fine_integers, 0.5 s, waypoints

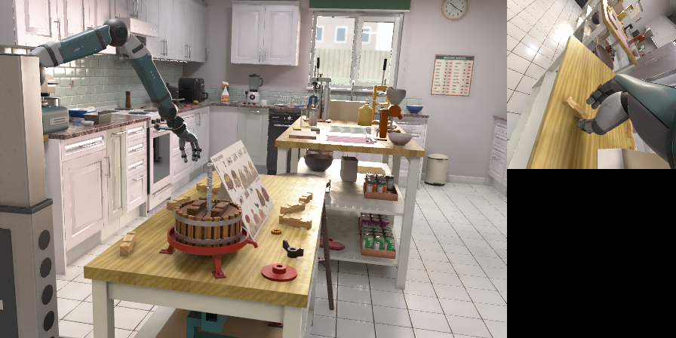R 546 -409 152, -8 -13 -99, 87 -49 -1, 35, tips 15 22 124, 21 72 125, 4 71 125. Base. Camera -1324 -928 531, 97 13 -21, 14 -99 4
54634,-40942,15235,26435,15504,-2054,3471,1486,2183,12424,2067,7158,12511,415,7149,12540,0,0,0

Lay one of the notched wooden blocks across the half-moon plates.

60008,-45481,9151,26392,15468,-1968,4459,1486,1683,12424,2067,7658,12511,415,7649,12540,-3,0,4
